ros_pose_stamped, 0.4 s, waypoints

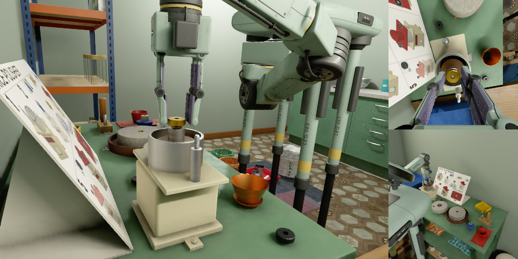R 725 235 1049, 0 0 -100, -92 39 0, 34. Base. Camera 965 590 1135, -60 -76 -26, -79 61 5
pose: {position: {x: 0.7249, y: 0.2354, z: 1.0486}, orientation: {x: 0.553, y: -0.833, z: 0.002, w: 0.001}}
gripper: {position: 0.0341}
base: {forward: 0.0000, left: 0.0000, turn_left: 0.000}

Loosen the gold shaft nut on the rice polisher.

pose: {position: {x: 0.7259, y: 0.2352, z: 1.0482}, orientation: {x: 0.145, y: -0.989, z: 0.001, w: 0.002}}
base: {forward: 0.0001, left: 0.0000, turn_left: 0.000}
